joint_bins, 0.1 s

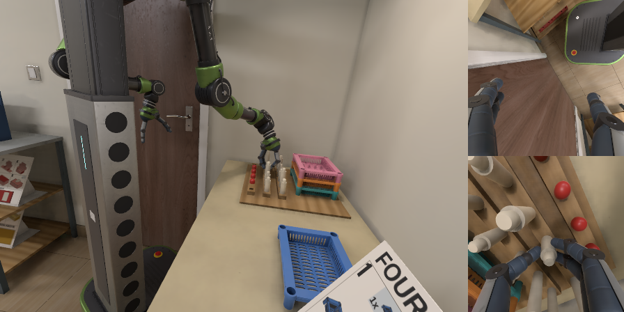R joints 1 9 67 -41 -75 -86, 508 -302 70, 0 0 -100, -9 100 0, 12, tips 0 -14 144, 12 16 146, -12 15 146. L joints -6 -39 125 0 -109 0, 208 208 164, 29 -3 -96, -95 9 -29, 126, tips 0 75 145, 12 -74 147, -12 -74 147. Torso joints 812. Base. Camera -393 -795 437, 75 59 -31, 64 -76 8

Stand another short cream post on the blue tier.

130 127 138 129 119 125 0 128 128 129 128 128 128 128 128 128 128 128 128 128 128 128 255 128 128 128 128 128 128 128 128 128 128 128 128 128
